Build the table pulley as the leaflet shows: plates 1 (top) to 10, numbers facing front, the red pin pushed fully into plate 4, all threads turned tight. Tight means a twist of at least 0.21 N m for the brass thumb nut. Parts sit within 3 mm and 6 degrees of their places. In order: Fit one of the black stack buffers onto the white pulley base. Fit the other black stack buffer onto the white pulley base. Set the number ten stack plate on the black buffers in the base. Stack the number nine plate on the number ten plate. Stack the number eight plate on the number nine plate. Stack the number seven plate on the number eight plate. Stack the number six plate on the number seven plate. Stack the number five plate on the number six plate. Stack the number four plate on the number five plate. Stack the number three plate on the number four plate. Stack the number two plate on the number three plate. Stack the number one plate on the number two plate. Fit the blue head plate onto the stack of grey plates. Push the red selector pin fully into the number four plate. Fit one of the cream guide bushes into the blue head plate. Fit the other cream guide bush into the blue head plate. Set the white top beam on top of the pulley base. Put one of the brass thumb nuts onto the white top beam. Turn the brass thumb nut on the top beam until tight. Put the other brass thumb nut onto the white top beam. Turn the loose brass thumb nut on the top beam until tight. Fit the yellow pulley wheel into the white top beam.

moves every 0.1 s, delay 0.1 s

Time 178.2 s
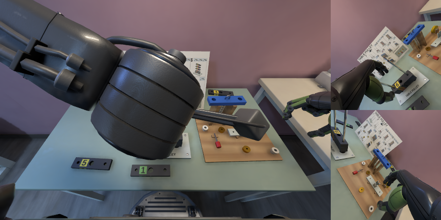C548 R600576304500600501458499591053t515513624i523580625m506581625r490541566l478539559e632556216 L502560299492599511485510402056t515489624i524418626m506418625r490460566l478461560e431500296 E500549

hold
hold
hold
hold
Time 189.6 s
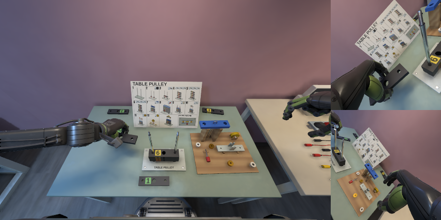C548 R601575303500600500458499591053t515513624i523580625m506581625r490541566l478539559e632557216 L453622327498600503469502405034t514479624i524429625m506432626r490457556l478459551e378553277 E500549

L532449506500498500500
L534448497500496500500e525473531
L535447493501496500500e529468530
L535447492501497500500e529466526
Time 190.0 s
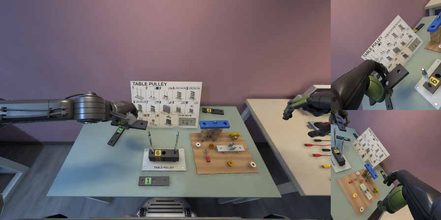C548 R601575303500600500458499591053t515513624i523580625m506581625r490541566l478539559e632557215 L465604329498600503472502404034t514479624i524429625m506432626r490457556l478459551e385546287 E500549

L534447489500497500500t504472492i498515496m500515494e531464522
L532447486500496500500e534463518
L531447481500497500500e534462513
L530448478500497500500e534461508
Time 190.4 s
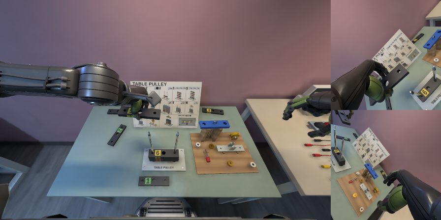C548 R601576303500600500458499591053t515513624i523580625m506581625r490541566l478539559e632557215 L480581325498600504477503403034t515479624i524429625m506432625r490457556l478459551e398531297 E500549

L528451477501497500500e534462504
L525455479501497500500e532466500
L518466484500498499500e523476498
L511479490e515486498
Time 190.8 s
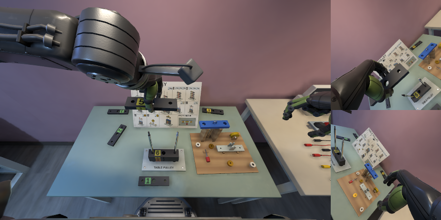C548 R600576303500600500458499591053t515513624i523580625m506581625r490541566l478539559e632557215 L493561316498600504481504402034t515479624i524429625m506432625r490457556l478459551e413515299 E500549

L504489495500499500500e508492499
Le504496499
hold
hold
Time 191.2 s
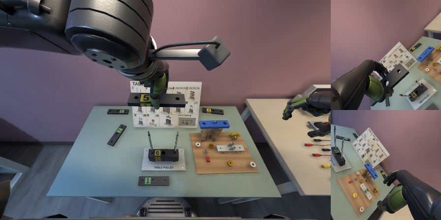C548 R600575303500600500458499591053t515513624i523580625m506581625r490541566l478539559e632557216 L496555313498600504483504402034t515479624i524429625m506432625r490457556l478459551e416510298 E500549

hold
hold
L499498498
hold
L498497498
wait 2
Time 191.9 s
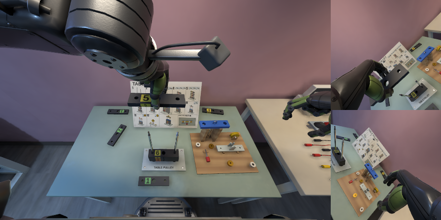C548 R600575303500600500458499591053t515513624i523580625m506581625r490541566l478539559e632557216 L496555313499600504483504402034t515479624i524429625m506432625r490457556l478459551e416510298 E500549

hold
R499500499 L499500498
R499506499e500507501 L499505498e501506500
R499513499e500515501 L499512499e501514500
R499520498e500520500 L499519499e501520500
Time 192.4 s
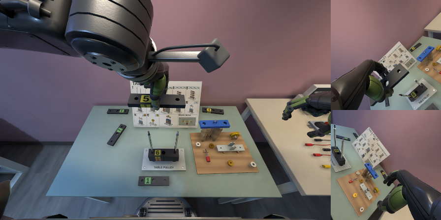C548 R600576304500600500458499591053t515513624i523580625m506581625r490541566l478539559e632556215 L496556313499600504483504402034t515479624i524429625m506432625r490457556l478459551e416510298 E500549

R499524498e500522498 L499523499e501523501
R499525499e500522498 L499525498e501523501
R499522499e500522500 L499522499e500522500
R499521499e500522501 L499519499e500521500
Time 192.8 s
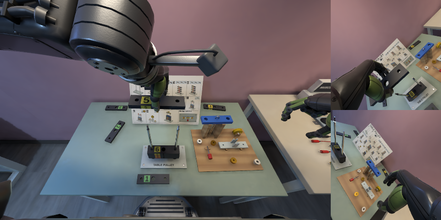C548 R600577304500600500458499591053t515513624i523580625m506581625r490541566l478539559e632556215 L497557313499600504483504402034t515479624i524429625m506432625r490457556l478459551e417511299 E500549

R499520499e500522501 L499518499e500521500
R498521499e500522500 L499520499t501472492m499515493e500521500
R498520499e500522501 L499519499e500521500
R499519499e500521501 L499518500e500520499
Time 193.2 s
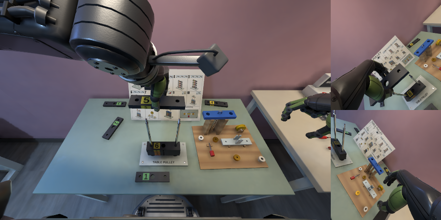C548 R600577303500600500458499591053t515513624i523580625m506581625r490541566l478539559e632555215 L497557313499600504483504402034t515479624i524429625m506432625r490457556l478459551e417510299 E500549

R499515500e501521503 L499514500e500519498
R499509500e501515503 L498508499e500513499
Le500504500
L499497500
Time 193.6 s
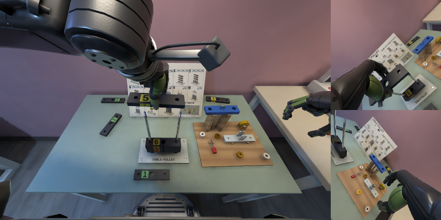C548 R600575304499600500458499591053t515513624i523580625m506581625r490541566l478539559e632556216 L496555313499600504483504402034t514480624i524429625m506432625r490457556l478459551e416510298 E500549

hold
hold
hold
R499499499 L498503501
L497508503
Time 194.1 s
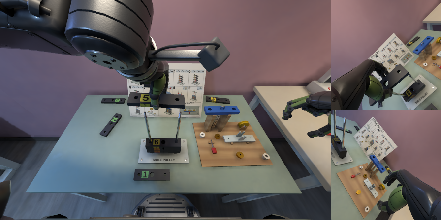C548 R600576304500600501458499591053t515513624i523580625m506581625r490541566l478539559e632557216 L496556313499600504483504402034t514480624i524429625m506433625r490457556l478459551e416511299 E500549

L496513504t504471492
L495516505
L496513503499500500500
L497508501
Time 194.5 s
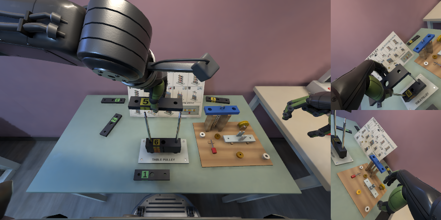C548 R600576304500600501458499591053t515513624i523580625m506581625r490541566l478539559e632557216 L495562315498600504483504402034t515480624i524429625m506433625r490457556l478459551e415515300 E500549

L499503500
hold
hold
hold
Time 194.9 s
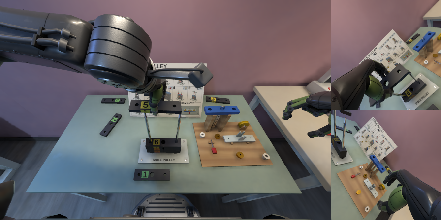C548 R600576304500600501458499591053t515513624i523580625m506581625r490541566l478539559e632557216 L495564315498600503483503402034t515480624i524429625m506433625r490457556l478459551e415516301 E500549

L503498499500500498500
L508500498500500497500
L510504497500500497500
L509507497500500497500
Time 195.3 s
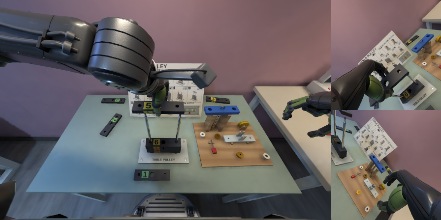C548 R600576304500600501458499591053t515513624i523580625m506581625r490541566l478539559e632557216 L498566315502600503483504402034t515480624i524429625m506433625r490457556l478459551e417516302 E500549

L505511498
L501513499
L499512499
L499508499t502471492m500514494e502501501
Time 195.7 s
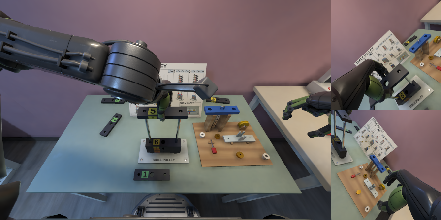C548 R600576304500600501458499591053t515513624i523580625m506581625r490541566l478539559e632557216 L500571314503600503483504402034t515480624i524429625m506433625r490457556l478459551e419519304 E500549

L499503499
hold
L499498500
hold
hold
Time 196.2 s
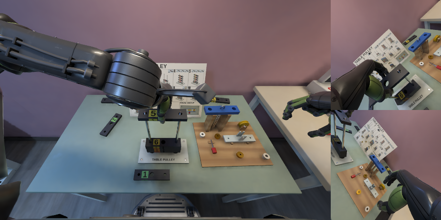C548 R600575304500600501458499591053t515513624i523580625m506581625r490541566l478539559e632557216 L500573314503600503483504402034t515480624i524429625m507433625r490457556l478459551e419519304 E500549

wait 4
L499498500
L498499500500499500500
L498500500
L499501499
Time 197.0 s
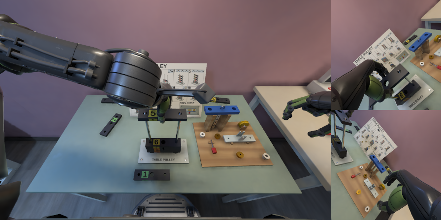C548 R600575304500600501458499591053t515513624i523580625m506581625r490541566l478539559e632557216 L500573315503600503484504401034t515480624i524429625m507433625r490457556l478459551e419519304 E500549

L499502499
L499502499
hold
hold
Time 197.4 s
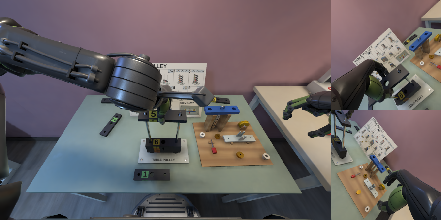C548 R600575304500600501458499591053t515513624i523580625m506581625r490541566l478539559e632557216 L500574315503600503484504401034t515480624i524429625m507433625r490457556l478459551e419520305 E500549

hold
L499496499499499497500
L499494499499499495500
L498496499
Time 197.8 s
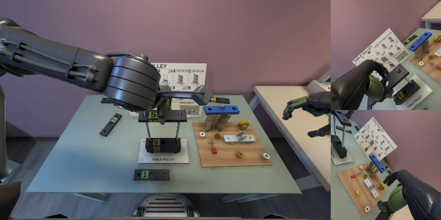C548 R600575304500600501458499591053t515513624i523580625m506581625r490541566l478539559e632557216 L500574314507600503485504401034t515480624i524429625m507433625r490457556l478459551e417521304 E500549

L499499500
L500500500
L500500500
hold
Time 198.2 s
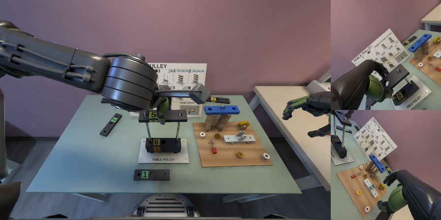C548 R600575304500600501458499591053t515513624i523580625m506581625r490541566l478539559e632557216 L500574314508600502485504401034t515480624i524429625m507433625r490457556l478459551e417521304 E500549

hold
hold
L499503499500500501500
L499510499500500502500
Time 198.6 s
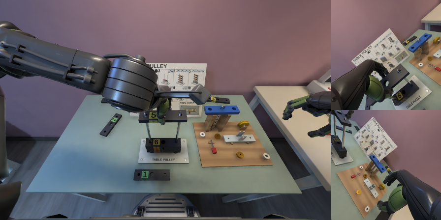C548 R600575304500600501458499591053t515513624i523580625m506581625r490541566l478539559e632557216 L500575315507600503485504401034t515480624i524429625m507433625r490457556l478459551e417521305 E500549

L499521499500500504500
L499531499499500505500
L500536499500500504500e514515511
L499539498500500502500e512518510
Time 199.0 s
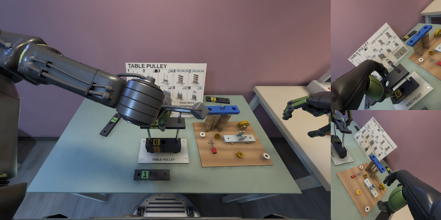C548 R600575304500600501458499591053t515513624i523580625m506581625r490541566l478539559e632557216 L500588314501600502485502401034t515480624i524429625m507433625r490457556l478459551e422527309 E500549

L499540498e510522510
L499540498e509525509
L499538498e508525508
L499535498e506524507
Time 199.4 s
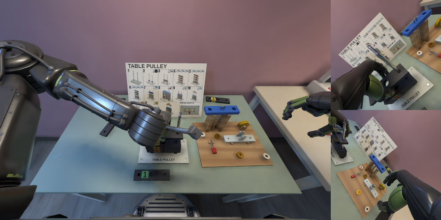C548 R600575303500600500458499591053t515513624i523580625m506581625r490541566l478539559e632557216 L500606314501600502485502401034t515479624i524429625m507432625r490457556l478459551e426537312 E500549

L499528498e506520505
L499522498e506515503
L499513498
L499505498
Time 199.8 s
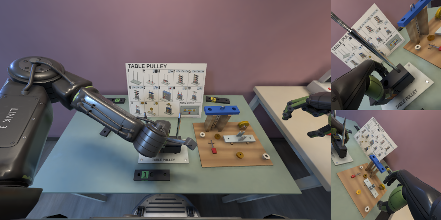C548 R600576303500600500458499591053t515513624i523580625m506581625r490541566l478539559e632557216 L500617314500600502485502401034t515479624i524429625m507432625r490457556l478459551e428544314 E500549

L499500498
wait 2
L499500498t502485497i499507498m499508497
Lt500499500i500500501m500501500
Lt500502500i500498500m500498500
Lt500504500i500496500m500496500
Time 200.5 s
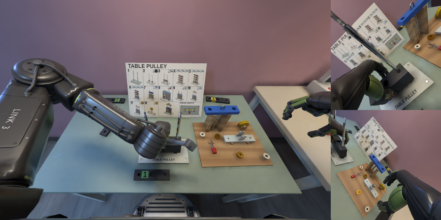C548 R600575304500600501458499591053t515513624i523580625m506581625r490541566l478539559e632557216 L500617314501600503485503401037t515480624i524427626m507431625r490457556l478459551e428545314 E500549

Lt500509500i500491500m500489500r500501502l500501501
Lt500507500i500490500m500488500r501504503l501503503
Lt500504500i500495500m500491500r500501505l501502505
Li500500499m500498500r500501504
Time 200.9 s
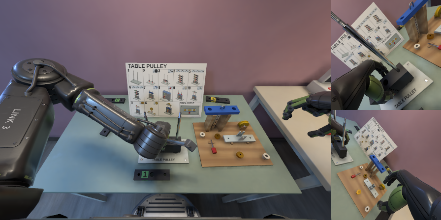C548 R600575304500600501458499591053t515513624i523580625m506581625r490541566l478539559e632557216 L500617314500600502485502401054t515488624i524418626m507420625r490459558l478461553e428545314 E500549

Lt500499500i500502500r500500507
Lr500501505l500500502
hold
Lr500500502l500500502
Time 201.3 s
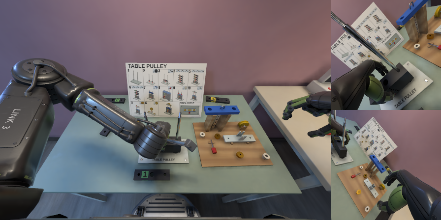C548 R600575304500600501458499591053t515513624i523580625m506581625r490541566l478539559e632557216 L500617314500600502485502401053t515487624i524419625m507419625r490460564l479461556e428545314 E500549

hold
R499500504t500498500i500502500m500501500 L500495499l501500502
R498502512500501499500 L502488497
R496506525500502499500 L505477489
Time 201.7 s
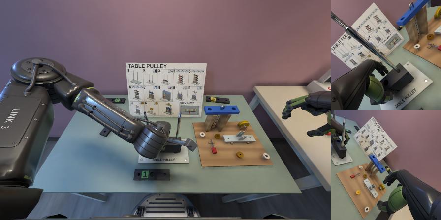C548 R600576305500600501458499591054t515512624i523581625m506581625r490541566l478539559e632556217 L500616314500600502485502401053t515487624i524419625m507419625r490460566l479461559e428544314 E500549

R495511541500504500500m500501500 L507464478e514477500
R494514552500504500500 L505455472e516469497
R494515558500504499500 L501451472
R493515560501505499500 L495448481500501500500
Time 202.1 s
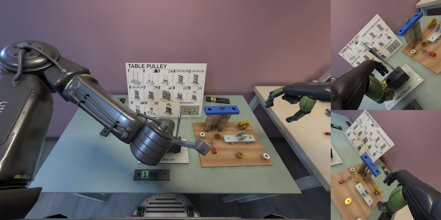C548 R598581323500600500463500593056t515511624i523582625m506582625r490541566l478539559e634552230 L503600304501600503485503401053t515487624i524419625m507419625r490460566l479461559e432535314 E500549

R492515561502505499500 L488443496499502500500
R492517559501505499500 L482441508499503500500
R492520559501506499500 L479441514499503500500
R492523557502506499500e484499548 L472450515500503500500
